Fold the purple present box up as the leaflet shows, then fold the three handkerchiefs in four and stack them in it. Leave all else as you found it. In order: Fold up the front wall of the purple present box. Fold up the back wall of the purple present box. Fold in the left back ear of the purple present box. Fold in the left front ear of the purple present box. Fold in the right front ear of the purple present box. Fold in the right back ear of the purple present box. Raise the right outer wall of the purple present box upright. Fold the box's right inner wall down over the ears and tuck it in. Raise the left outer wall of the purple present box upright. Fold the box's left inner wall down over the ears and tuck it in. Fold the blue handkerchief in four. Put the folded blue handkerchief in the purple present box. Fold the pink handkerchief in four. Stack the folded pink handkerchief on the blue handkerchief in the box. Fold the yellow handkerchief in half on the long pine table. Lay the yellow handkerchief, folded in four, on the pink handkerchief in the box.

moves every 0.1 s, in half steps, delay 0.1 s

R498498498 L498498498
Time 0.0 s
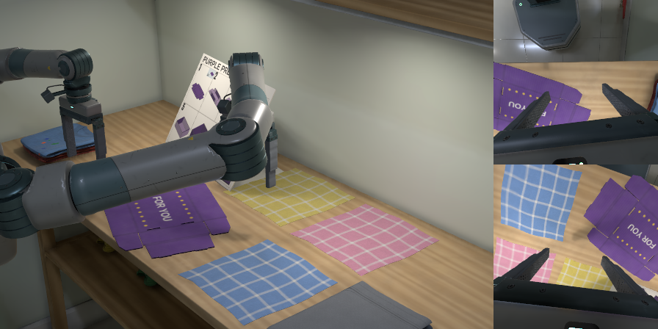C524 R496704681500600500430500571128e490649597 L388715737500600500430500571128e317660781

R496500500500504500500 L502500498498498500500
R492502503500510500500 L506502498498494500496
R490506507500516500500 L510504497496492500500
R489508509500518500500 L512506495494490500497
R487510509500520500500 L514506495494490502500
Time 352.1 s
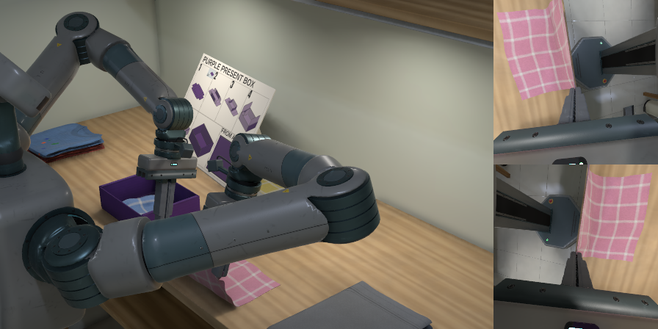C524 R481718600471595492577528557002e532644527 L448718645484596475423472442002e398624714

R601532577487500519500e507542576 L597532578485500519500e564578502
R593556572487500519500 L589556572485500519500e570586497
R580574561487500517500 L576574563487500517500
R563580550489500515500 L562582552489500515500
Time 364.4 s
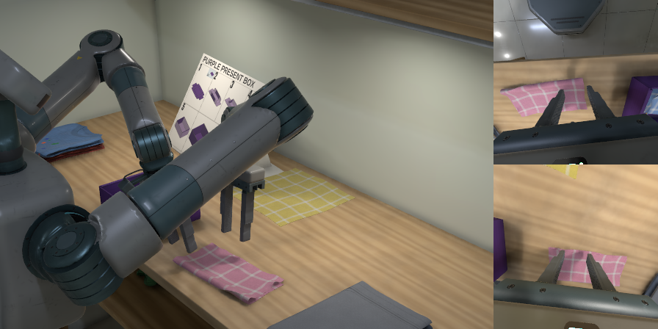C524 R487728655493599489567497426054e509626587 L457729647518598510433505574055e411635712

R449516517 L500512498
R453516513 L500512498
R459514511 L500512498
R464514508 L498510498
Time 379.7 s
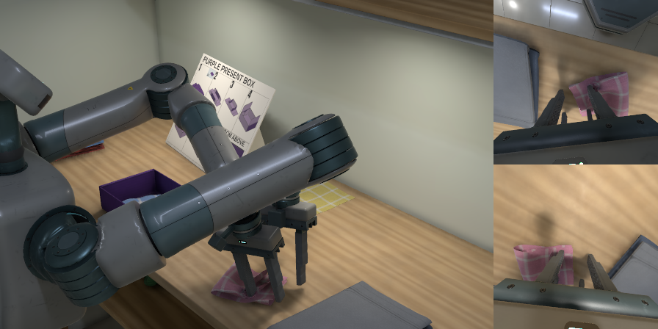C524 R515737620501598483584490447058e525633557 L503737606520597512416511552058e451643668

R498500500
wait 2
R500490504502498500500 L496490506502500502500
R501480508502498502496 L497480510502498506500
R497470510504496506500 L495470510505498510500
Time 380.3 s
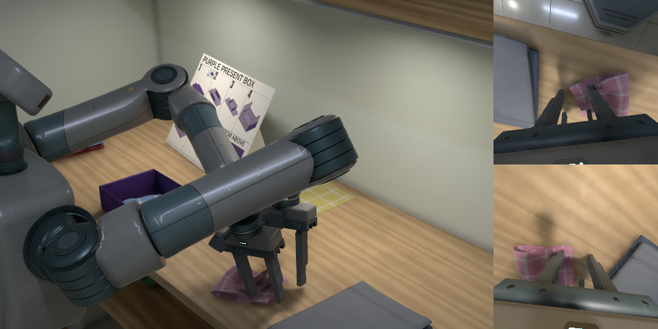C524 R515738621501599483585490447056e526633557 L504737606520597513416510552058e452643668

R491468509507496510491 L491466509507496512496
R477474512509496513500 L481472509509496513500
R465482514509494515493 L471480512509494515496
R451492521509494517500 L463490517509494517500
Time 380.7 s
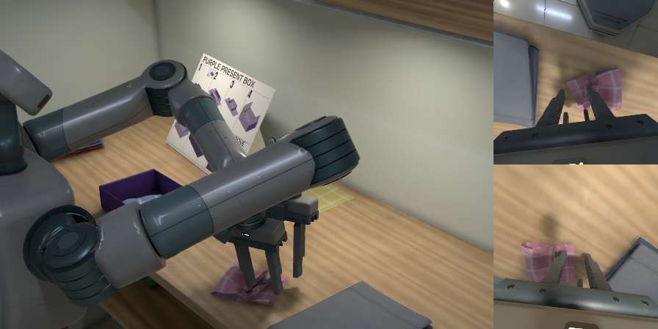C524 R514733622496599487586496449038e526633554 L502733608513598517414503551050e452641666

R447502524509494515500 L459500519509494517500
R451512521507494516500 L463512517509494515500
R463520517507494514500 L469522514509494515500
R477526510 L480530507509496511500
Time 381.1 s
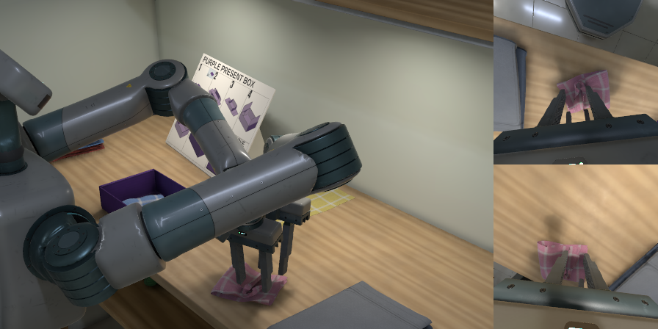C524 R506734626488599491588506452038e527635554 L497733610504598522413493548050e452640665

R488526505 L488530503507498510500
R494522502 L494524500
hold
R498506500502500502500 L500506500500500502500
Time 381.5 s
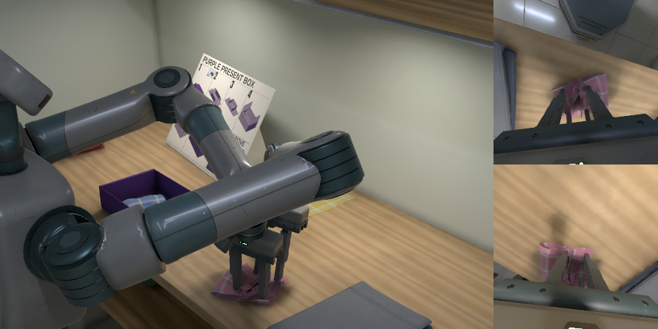C524 R505738626485599492588510453038e528639554 L495738611498597525412487546050e454643662

R502502498502500504494 L504502496502500504492
R504500496 L508500493502500506500
R506498496502500506492 L510500493505500510490
R506498496504500506500 L512498495505500510490
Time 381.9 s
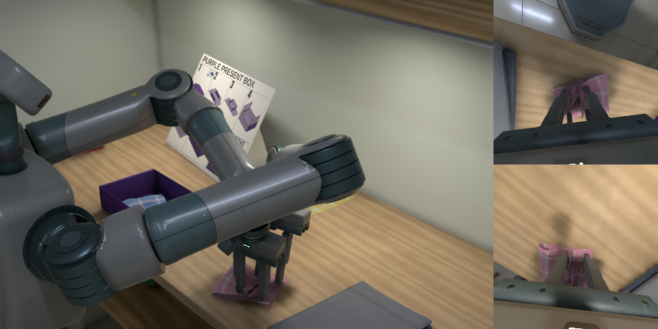C524 R505739626484598493588511454038e529640553 L496738610497597526413485546042e455644661

R506498496505500508500 L510498495507500512490
R506498496505500508492 L508498493509500513493
R504496496505500508500 L508498493509500515490
R504496498505500508494 L506498496509500517500
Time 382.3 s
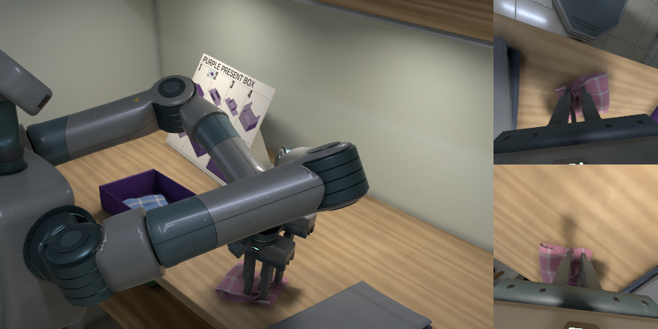C524 R506739626480598495587516454022e530642550 L498738610491595529414478546025e457646655

R502498498 L506498498509500517500
R500498500502500504500
L502498498504500506500
R498498500
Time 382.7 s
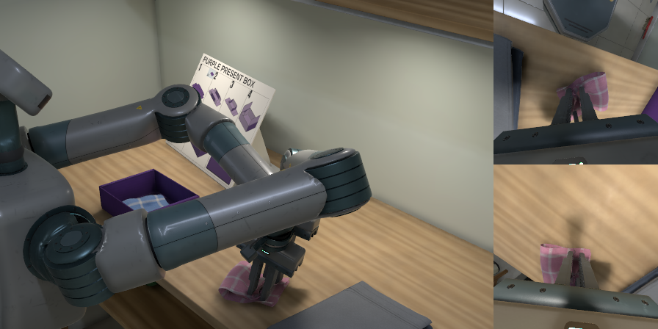C524 R507739625476597497587520454016e531644548 L499738609481592534417467544018e459649648

R498498500500500500497 L498500500502500500495
hold
L496498500500500500500
hold
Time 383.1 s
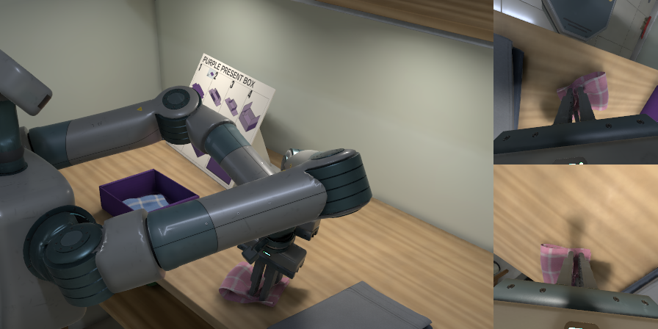C524 R507739625476597498587520454013e531644547 L499738609481592534417466544013e459650647

hold
hold
hold
R500498498496500494505 L500498500493500490505
R504496498493500488513 L504498500489502481513
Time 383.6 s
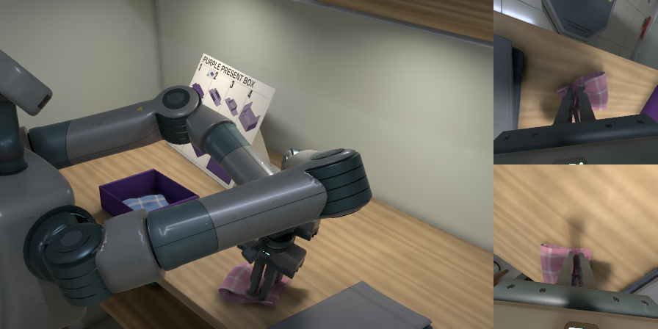C524 R507739625476597498587520454013e531644547 L499738609481592534417466544013e459650647

R506496496489502483500 L506498498482502469500
R508498495487502481508e484470537 L510500495479502463508
R511498491485502479500 L513496491479502461500
R515496489484502477506 L517496489479502461506
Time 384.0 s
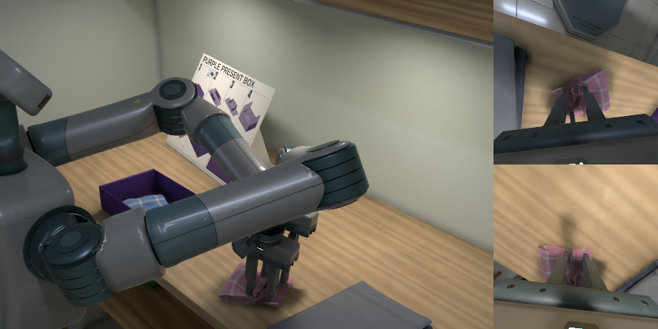C524 R508738625482598494587513453034e530641551 L500738609491595529414478546034e457646655

R519494487484502475500 L519494487480504465500
R521492487484504475504 L521492485482504469504e481490543
R523494486487504479500 L523492484484504477500e486494531
R523496486489504483500 L525494484489502483500
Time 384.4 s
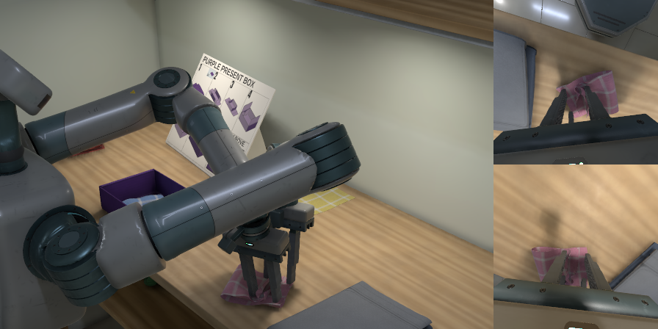C524 R511738623493599486588499452044e526635557 L503738607511598518413501549044e453644664

R521498489493504488500 L523498486493502488500
R517500489495502490500 L519500487495504490500
R511502491498502494500 L513502491
R506502496498502496503 L506502496498504496500
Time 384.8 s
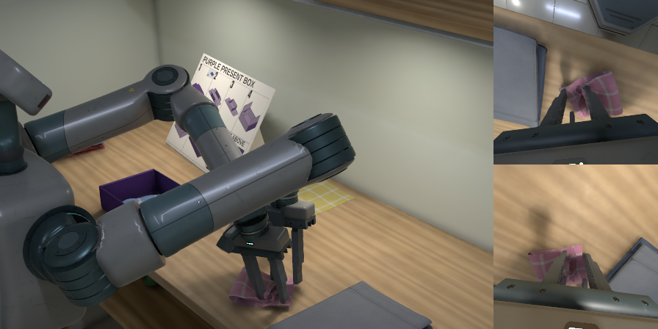C524 R515738621502598480586488450044e525633559 L507737604521597512414512550044e453643665

hold
R500500500500502500500
L498498500
hold
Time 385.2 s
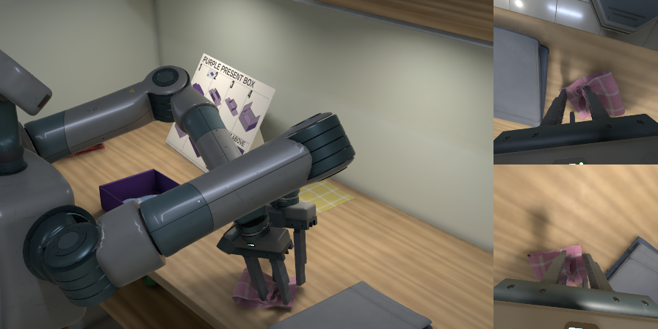C524 R516738620504598479585486449047e525633560 L508738604523597510415514551044e453644666

hold
hold
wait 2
R498488500 L498488500
R498476500 L498476500
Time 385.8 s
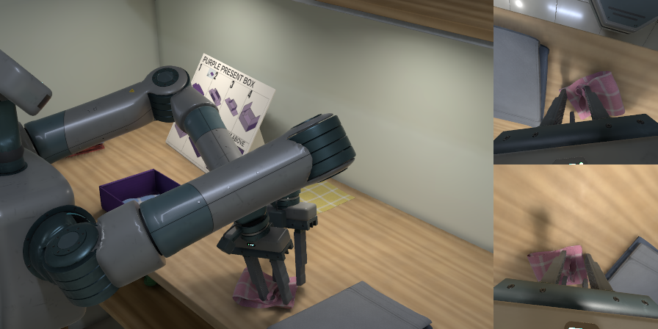C524 R516738620503598480585487449047e525633559 L508738604523597510415514551044e453644666

R502464500 L498464500
R506458502 L498458500
R514456503502494500500 L498458500
R520456503504488502500 L498462500
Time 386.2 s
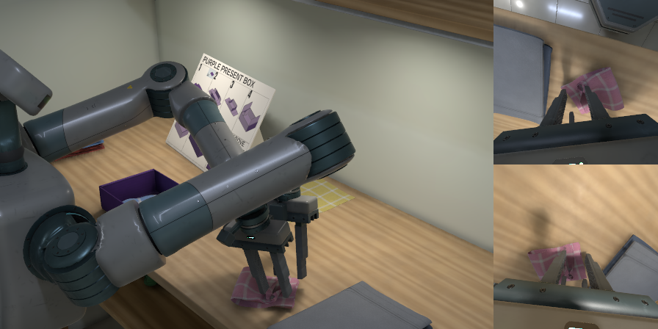C524 R517733620503598480585486449047e525631558 L509733603523597510415514551044e452642666

R526456504504484502500 L496470502
R530456504506480502500 L494476502500500500503
R535458508506478502500 L492484505
R539462507506476502500 L490492507
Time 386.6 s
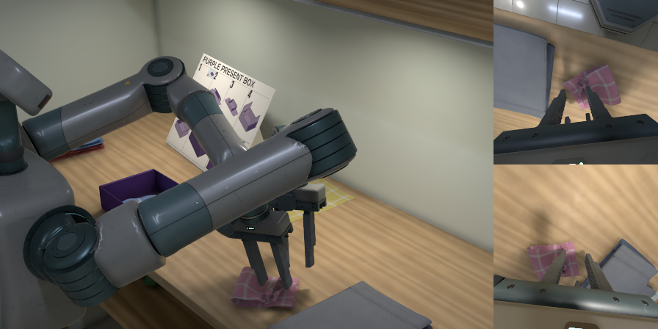C524 R521728621504598482589488455047e525629554 L508728604523597510415514551048e451639666

R545470511508476503500 L489496509500498500500
R549478513508474503500e507508483 L489498511498496502500
R551486517510472503500 L487498513498494502500
R553492520510470503500 L487498513498494504500
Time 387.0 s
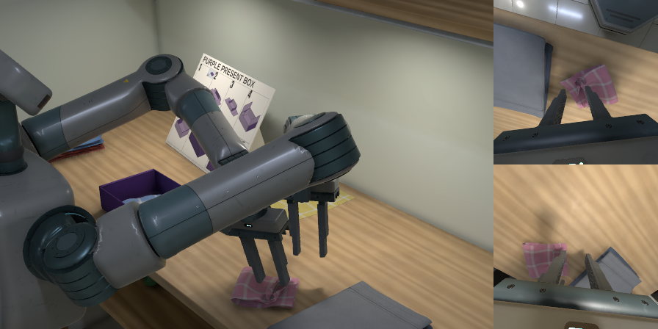C524 R528723622504599487594492467047e526629550 L507728605522597510415514550047e450638668

R552496527510468503500 L483498515498494504500
R552498531510466503503 L483498515498492504503
R546498535510464503500 L481498517498492504500
R543498537512462505500 L479498519498490504500
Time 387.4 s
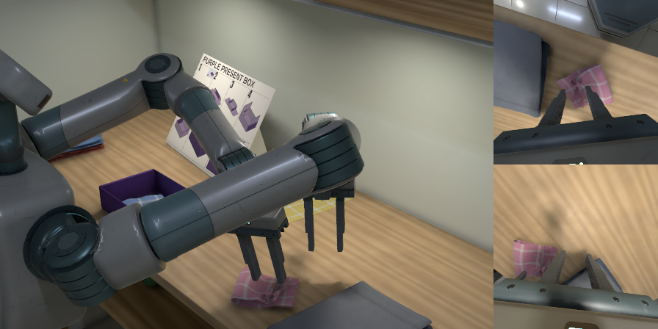C524 R537722627503600493599496485050e527632549 L505727607520598510413513547050e449638670

R539498539512462505500 L477498522496490504500
R535498540512462505500 L477498522496488504500
R531498540512462503500 L477498522496488504500
R525498538514462503500 L477498522496488504500
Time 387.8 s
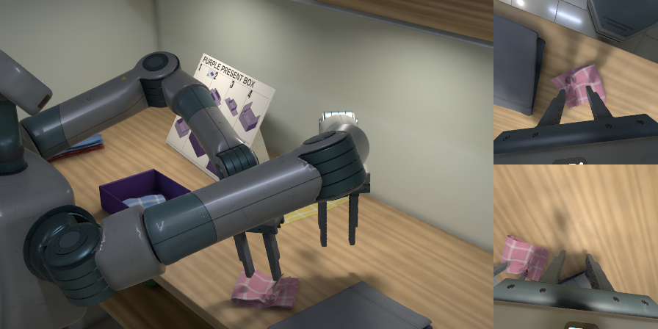C524 R544722633501600500600499506050e529637550 L502727611517598509410511541050e447638673

R520498535514462503500 L477498522496488506500
R518498533512464505500 L479498521496488506500
R516498529512466505500 L481500519496488506500
R514498527510468505500 L481500517496488504500
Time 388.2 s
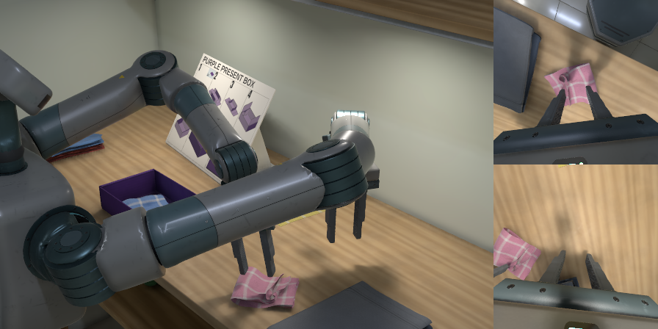C524 R548722638497600507596501526050e530642551 L499727614513599508407509535050e446638677

R509498519510468503500 L483500515496488504500
R505496516510470503500 L485502513496490504500
R503498510510472503500 L487504511498490504500
R500498504508474503500 L487506511498492504500
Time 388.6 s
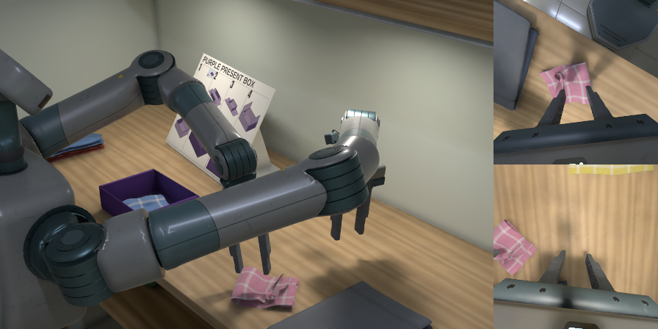C524 R550722642493599512590501543050e530645552 L497728616510599507405508529050e444639679

R500498502508476501500e502508496 L489506511498492504500
R498498500506478502500 L491506509498492504500
R496498500506480502500 L492506507498492502500
R496498500506482502500 L494506504498494502500
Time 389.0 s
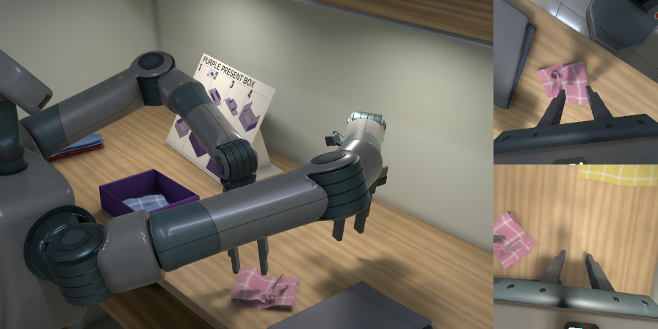C524 R550722642490598515584500555050e531647551 L495729618507600507403506525050e444640681

hold
R498498500502492502500
hold
hold
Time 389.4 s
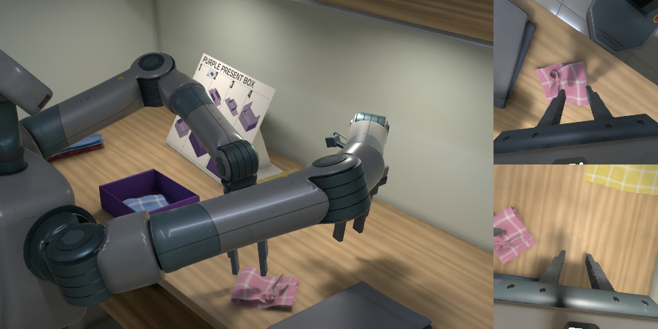C524 R550722642488598516580500560050e531648550 L495730618507600506403505523050e444641681

hold
hold
R502498502 L504500500500500502500
R508498505 L510500499500500504500
R515498511 L518502501502500506500
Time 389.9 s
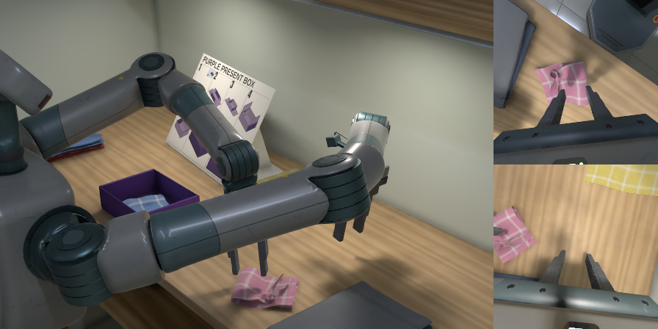C524 R550722642487598516580500561050e531648551 L496730618506600506403505523050e444641681

R521498515 L524502500503500508500
R527496518 L530504500503500508500
R529496520502502498500 L536504500503500510500
R529496520 L540506499505500510500
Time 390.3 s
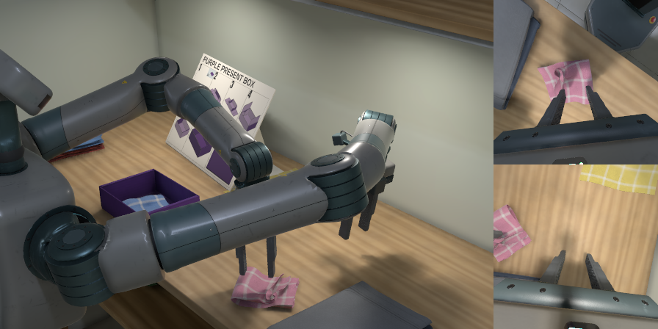C524 R554722644487598516580501561050e531649554 L500731618502600507403500523050e446642678

R527496518 L542506499505500510500
R523498516 L538506499505500510500
R519498513 L534504500503500510500
L528502500503500508500
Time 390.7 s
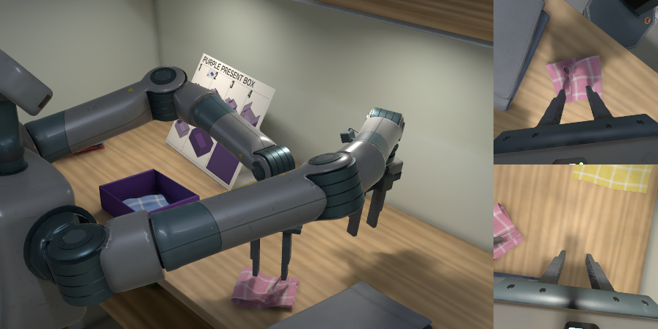C524 R559722647488598517580500560050e530651558 L506732618495599509403493523050e451646671

L522504501502500506500
L512514499502500504500
L504526500502500504500
L500532502
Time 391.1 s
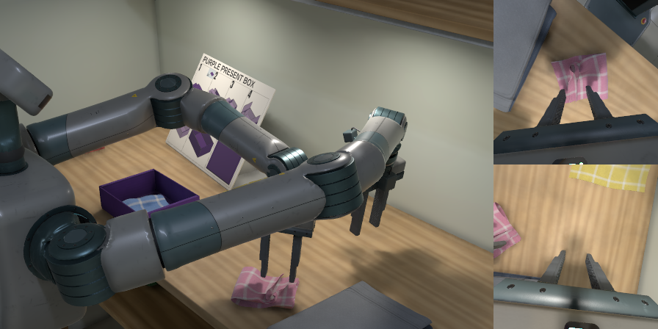C524 R560722648488598517580499560050e530651560 L510734618492599510403489522050e453648667

L498530502
L498522500
L498512500500500500500
L502504498500500502500
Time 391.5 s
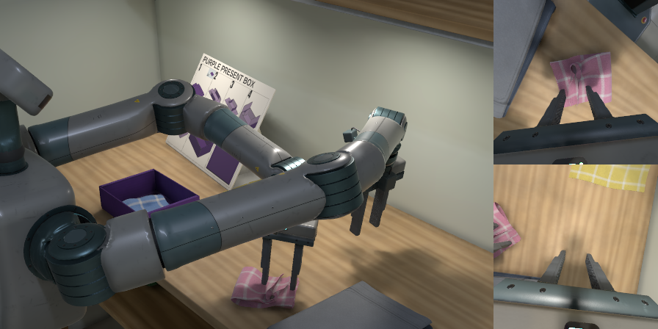C524 R560722648488598517580499560050e530651560 L510738618490599511403488522050e454652666

L506500498500500504490
L508500497502500506500
L510500497503500508491
L510500497
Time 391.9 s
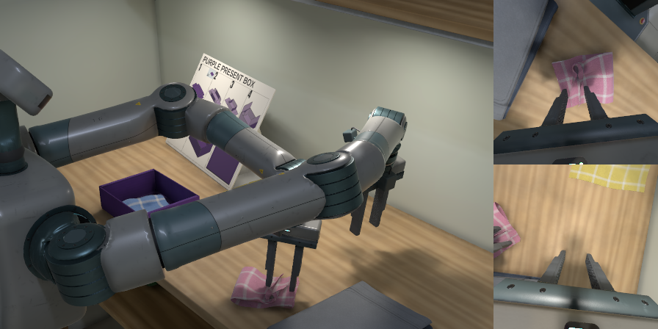C524 R560722648488598517580499560050e530651560 L511739618488599512404486522031e455653664

L510498497500500504492
L510500499
L508498499500500502493
L508498497
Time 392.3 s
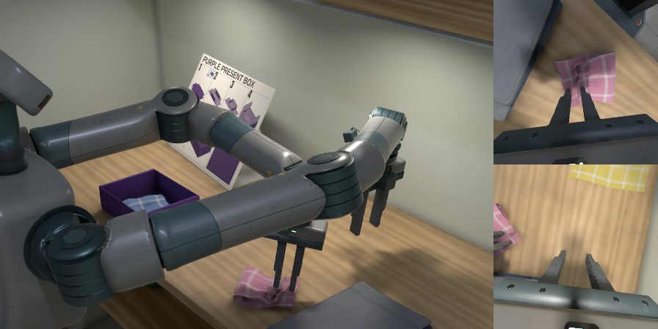C524 R560722648488598517580499560050e530651560 L513739617486598512404483522015e457654660

L506496498
hold
hold
L498498500
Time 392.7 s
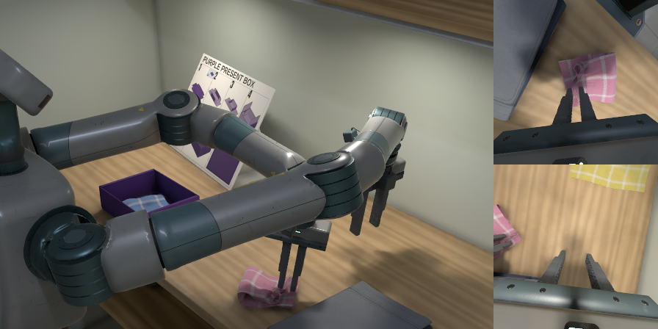C524 R560722648488598517580499560050e530651560 L515739617485598512404482522016e458655658

L498498500500500498495
hold
hold
hold
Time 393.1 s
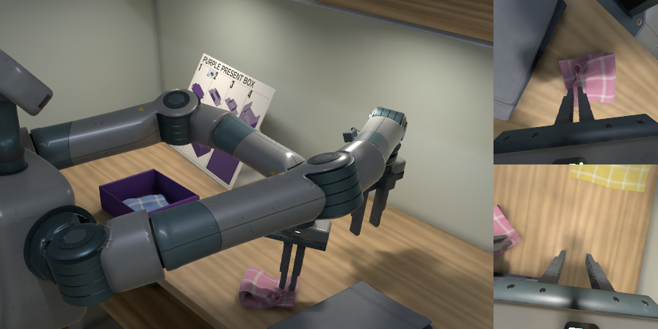C524 R560722648488598517580499560050e530651560 L515739617485598512404483522011e457655658

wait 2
L496492500500500500503
L496486500500500500507
L496474500
L496464500500500500504e498476494
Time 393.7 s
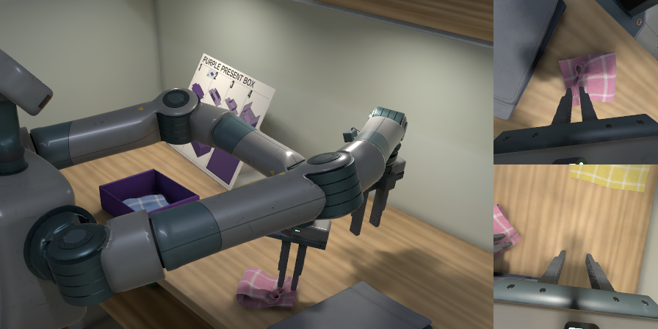C524 R560722648488598517580499560050e530651560 L515738617485598512404483522018e457654659

L494460500500500498500e496474500
L490462501500500496506
L482466501497500492500
L476468502497500490509
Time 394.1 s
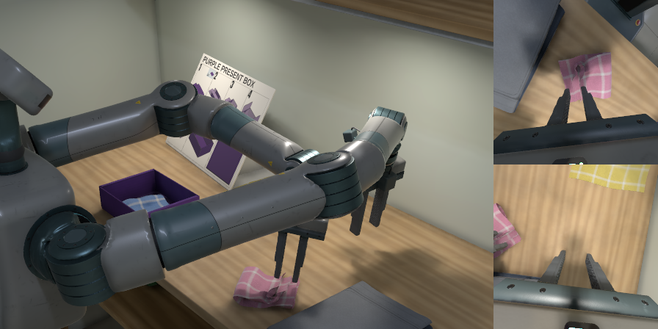C524 R560722648488598517580499560050e530651560 L514732617487598512404484522028e457650659

L468476502495500488500
L462484503495500488508
L454490501495500488500
L450494501495500486505
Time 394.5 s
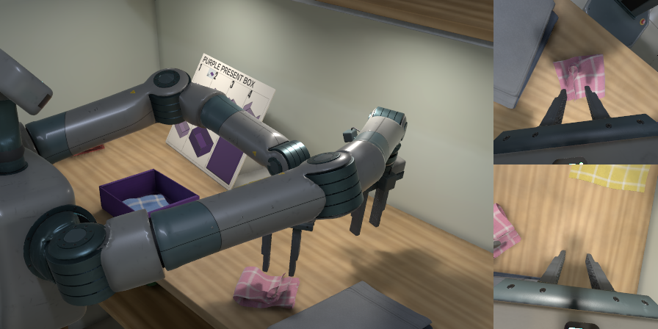C524 R560722648488598517580499560050e530651560 L510729617493599510403491523045e453645666

L448498502495498486500
L450498503495498486500
L454502501495500488500
L460504501497500490500
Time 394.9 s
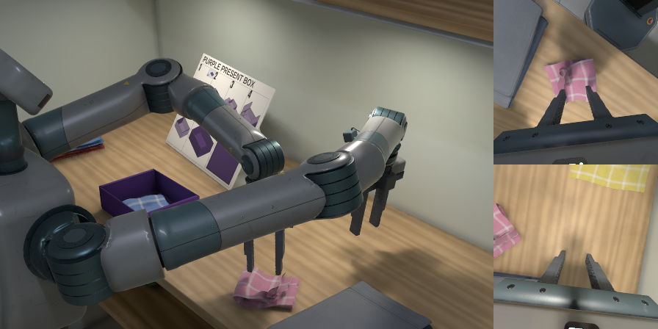C524 R560722648488598517580499560050e530651560 L502729618501600508402499522050e448642674

L466508500497500492500
L472510502497500492503
hold
hold
